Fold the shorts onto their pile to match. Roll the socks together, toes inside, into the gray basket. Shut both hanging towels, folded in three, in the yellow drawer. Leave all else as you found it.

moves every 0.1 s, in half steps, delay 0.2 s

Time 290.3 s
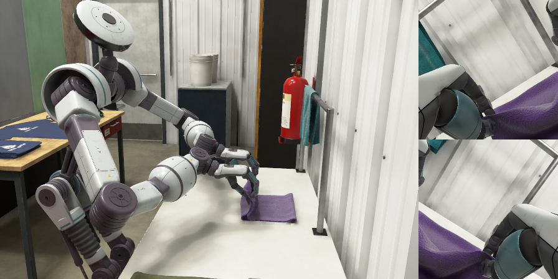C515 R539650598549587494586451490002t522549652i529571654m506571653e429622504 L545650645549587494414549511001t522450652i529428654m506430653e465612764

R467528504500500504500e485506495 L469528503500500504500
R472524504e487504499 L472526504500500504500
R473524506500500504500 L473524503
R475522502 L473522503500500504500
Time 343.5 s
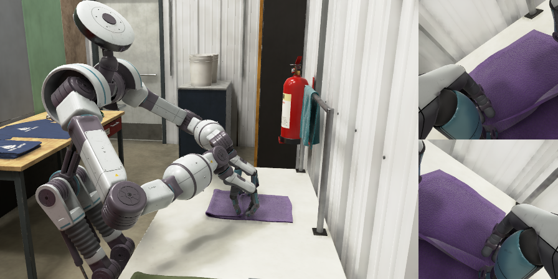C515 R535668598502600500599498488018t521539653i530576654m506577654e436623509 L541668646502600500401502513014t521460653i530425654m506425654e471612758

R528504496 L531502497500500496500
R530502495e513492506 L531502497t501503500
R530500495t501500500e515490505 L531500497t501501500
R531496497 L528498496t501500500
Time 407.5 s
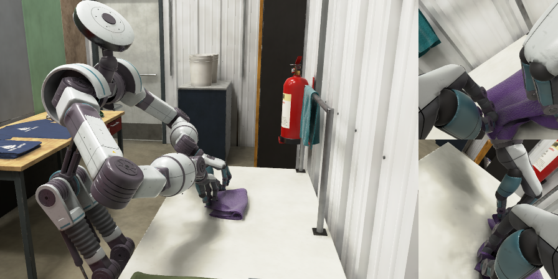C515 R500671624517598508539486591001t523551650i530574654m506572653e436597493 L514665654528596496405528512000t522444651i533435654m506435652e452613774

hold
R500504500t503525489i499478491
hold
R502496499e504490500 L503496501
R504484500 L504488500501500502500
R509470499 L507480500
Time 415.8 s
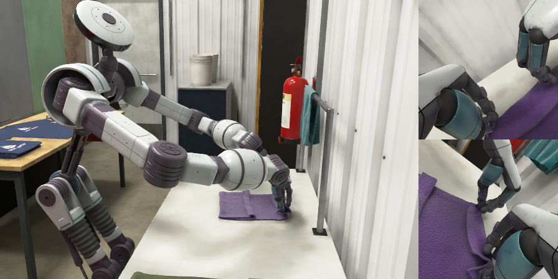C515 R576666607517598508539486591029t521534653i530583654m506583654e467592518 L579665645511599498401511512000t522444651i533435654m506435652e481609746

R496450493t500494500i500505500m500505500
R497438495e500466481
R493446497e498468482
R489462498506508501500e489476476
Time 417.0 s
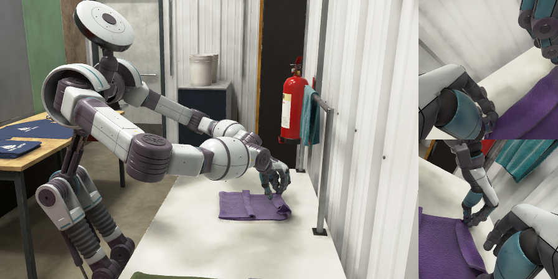C515 R564650606520597514562476575044t521526653i530590654m506590654e456582502 L579665645511599498401511512000t522444651i533435654m506435652e481609746

R439502508511536491500
R443504511509536487500
R447504513507534486500
R450504515506532487500
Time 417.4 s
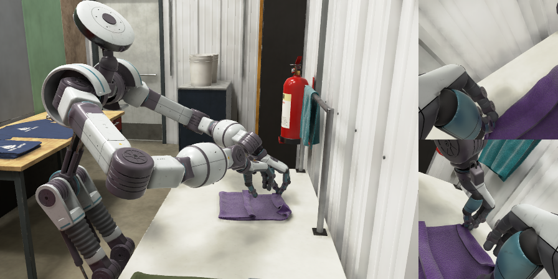C515 R551649608526595517577469555044t521526653i530590654m506590654e443594495 L579665645511599498401511512000t522444651i533435654m506435652e481609746

R453506516506530487500e453576519 L500500500
R458508515504528488500
R462510515502526489500
R465512515502524489500
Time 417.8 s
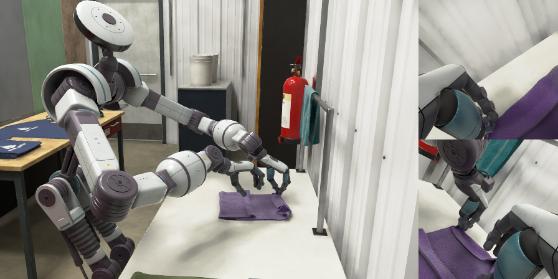C515 R541649610538591515584459535044t521526653i530590654m506590654e431611497 L579665645511599498401511512000t522444651i533435654m506435652e481609746

R469510515502520489500
R471512514502520492500
R474510512503518493500
R484508508
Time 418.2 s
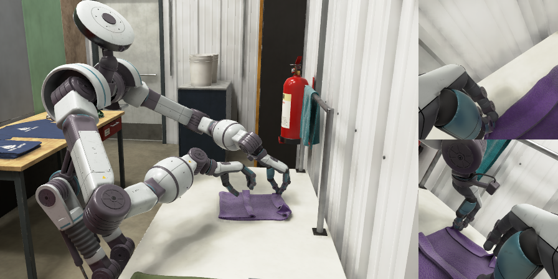C515 R534650613548587511585451520044t521526653i530590654m506590654e424623502 L579665645511599498401511512000t522444651i533435654m506435652e481609746

R495504503499504498500
hold
hold
R500500500
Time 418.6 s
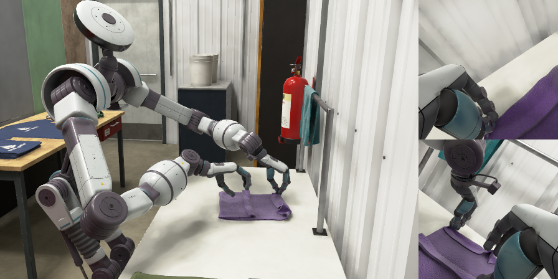C515 R530651614551586508585448512044t521526653i530590654m506590654e421629506 L579665645511599498401511512000t522444651i533435654m506435652e481609746

R504514500e502500499
R511538498e498506504
R519556497e495514510
R522554498e494514513
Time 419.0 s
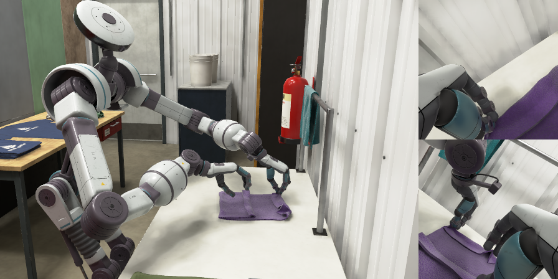C515 R531652614551586507585449512044t521526653i530590654m506590654e422629506 L579665645511599498401511512000t522444651i533435654m506435652e481609746

R522542498e500510512
R521526496
R519516497
R519506497
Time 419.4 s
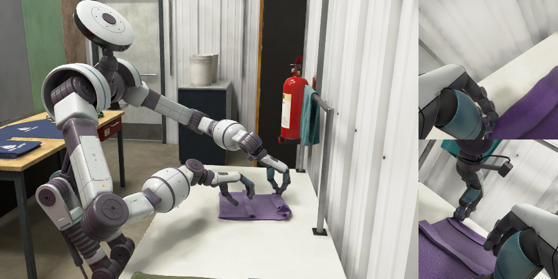C515 R535662614551586507585449512044t521526653i530590654m506590654e421632509 L579665645511599498401511512000t522444651i533435654m506435652e481609746

R519504500
R519502497
R519500497
R519496497
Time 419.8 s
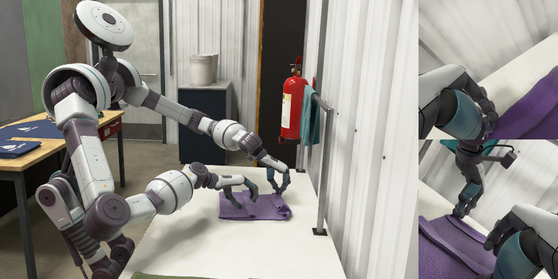C515 R539665613551586507585449512044t521526653i530590654m506590654e422632510 L579665645511599498401511512000t522444651i533435654m506435652e481609746

R521494499
R519492497
R519492497e514492500
R519490497e514490500
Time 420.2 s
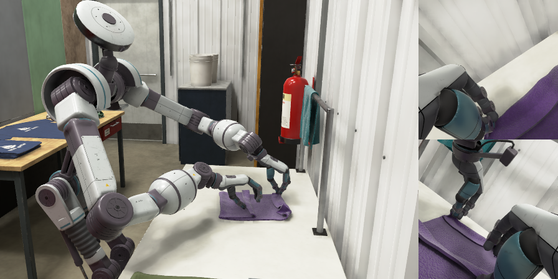C515 R543664613551586507585449512044t521526653i530590654m506590654e424632511 L579665645511599498401511512000t522444651i533435654m506435652e481609746

R519490497e515492502
R522490498e514494503
R522496498e515496505
R525496498e513494506
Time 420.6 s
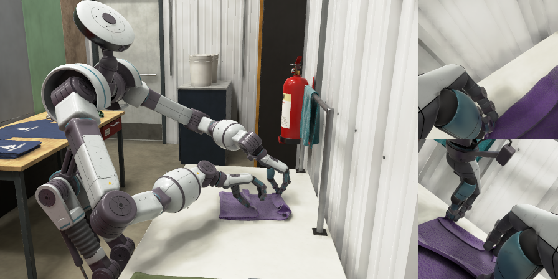C515 R547662612551586507585449512044t521526653i530590654m506590654e427630511 L579665645511599498401511512000t522444651i533435654m506435652e481609746

R527500497e514496507
R528502496e514498507
R528510496e514500507
R530508495e515498509
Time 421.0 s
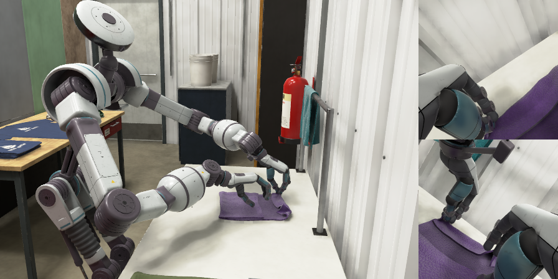C515 R552661612551586507585449512044t521526653i530590654m506590654e430629512 L579665645511599498401511512000t522444651i533435654m506435652e481609746

R533506496e515496509
R531502497e515496509
R531498497e517496508
R531494497e517494508
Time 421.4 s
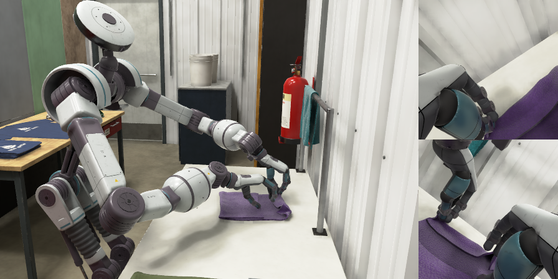C515 R558663611551586507585449512044t521526653i530590654m506590654e433629514 L579665645511599498401511512000t522444651i533435654m506435652e481609746

R524494497e513494506
Re507496503
hold
hold
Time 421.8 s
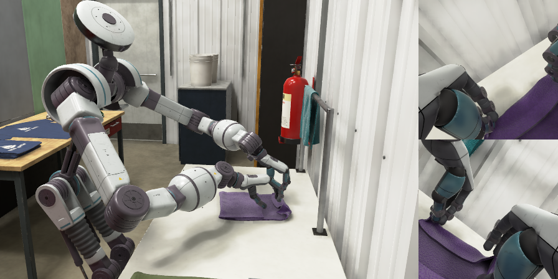C515 R564662610551586507585449512044t521526653i530590654m506590654e437628515 L579665645511599498401511512000t522444651i533435654m506435652e481609746

R500498500
hold
hold
R507504500501490494500t500498500i500502500m500502500
R515508502501478487500
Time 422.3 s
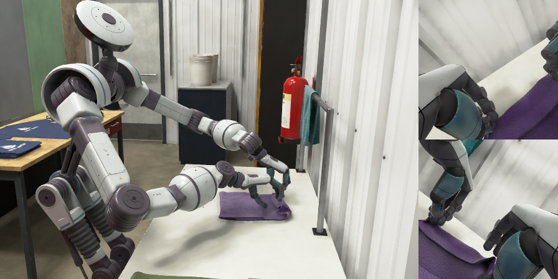C515 R564662610551586507585449512044t521526653i530590654m506590654e437628515 L579665645511599498401511512000t522444651i533435654m506435652e481609746

R519510500503472486500t500497500i500503500m500503500
R523508499504472488500
R528504499505476492500t501497500i500503500m500503500
R531506499502480496500t501499500i500502500m500502500
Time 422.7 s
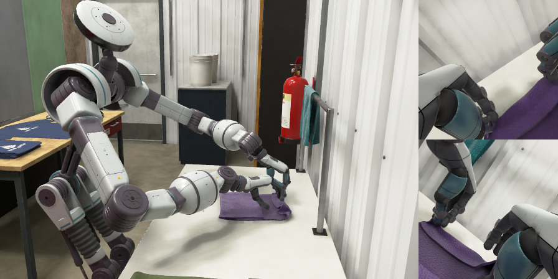C515 R567663611555582514580443521048t521524653i530592654m506592654e436627514 L579665645511599498401511512000t522444651i533435654m506435652e481609746

R532502498502488499500t500498500e531470497
R536500496501494502500e532472501
R533500496499498506500
R532502498496500509500t500502500i500499500m500498500
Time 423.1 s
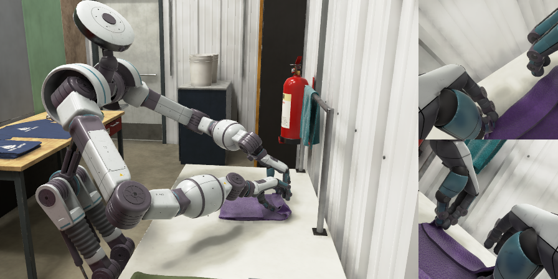C515 R573664611555580523574440531053t521522653i530595654m505595654e439622512 L579665645511599498401511512000t522444651i533435654m506435652e481609746

R532502498494502513500t500503500m500499500
R532504501492500517500t500508500i500496500m500498500
R529502501491500523500t500502500i500498500m500497500
R527502497490500525500t500503500i500498500m500498500
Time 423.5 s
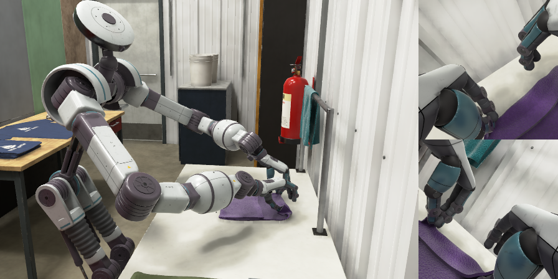C515 R579665611551584522577445532051t521522653i530594654m506594654e447615513 L579665645511599498401511512000t522444651i533435654m506435652e481609746

R525500498488500526500t501511498i500492499m500495499
R522500498488500529500t500501500i500498500m500498500
R521498499488500529500t500501500i500496500m500496500
R518498498488500526500t500501500m500499500
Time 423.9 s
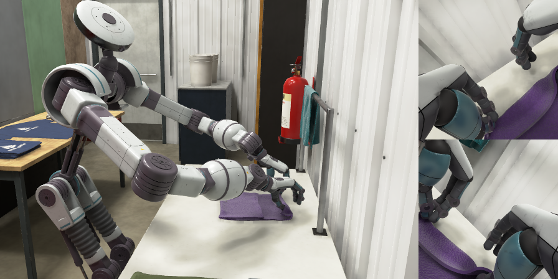C515 R584666610537592516584460536041t522529653i530589654m506590654e460599515 L579665645511599498401511512000t522444651i533435654m506435652e481609746

R512500500491500523500t500498500i500500501e545432530
R508500497492500517500t500501500i500498500m500497500e531448523
R501500497t499502501i500495500m500496500e516470511
R493502497t500504501m500495501
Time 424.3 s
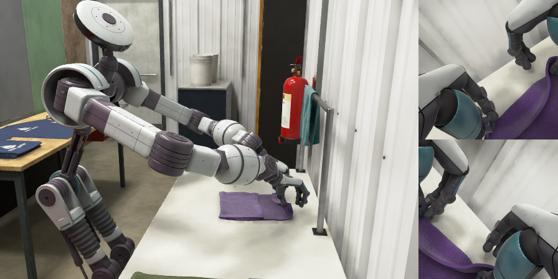C515 R587666610520598508590479538036t522531652i530586654m506588654e472583520 L579665645511599498401511512000t522444651i533435654m506435652e481609746

R491500496t500507500i500496500m500496500
R493498497t500505500i500495500m500495500
R493500497502500499500t500504500m500495500
R493502497t500504500i500495500m500494500
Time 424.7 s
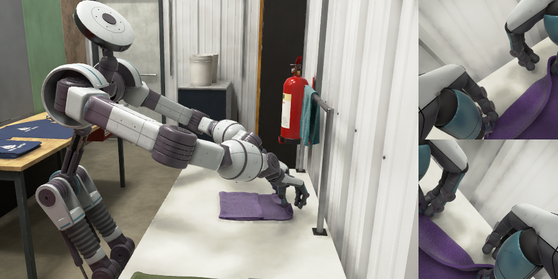C515 R586666609516599506591483539027t522534653i530581654m506582655e473579521 L579665645511599498401511512000t522444651i533435654m506435652e481609746

R492502495501500497500t500504500i500495500m500495500
R493502497501500497500t500504500i500495500m500495500
R493502497501500497500t500504500i500495500m500495500
R493500500t499504500i500495500m500495500
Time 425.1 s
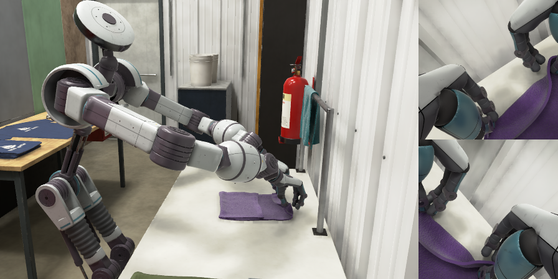C515 R585666608516598507591482539017t522539653i530576655m506576655e472580520 L579665645511599498401511512000t522444651i533435654m506435652e481609746

R494500499502500499500t499504500i500495500m500495500
Rt500504500i500495500m500495500
Rt500505500i500494500m500495500
Rt500505500i500494500m500494500
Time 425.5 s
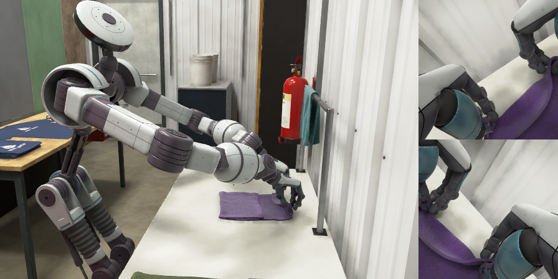C515 R584666608518598508590480538005t521544653i530569655m506569655e471581518 L579665645511599498401511512000t522444651i533435654m506435652e481609746

Rt500507500i500493499m500494500
Rt501514496i499489496m501496498
Rt503529490i499480492m501490495
Rt505541482i498473487m501486492
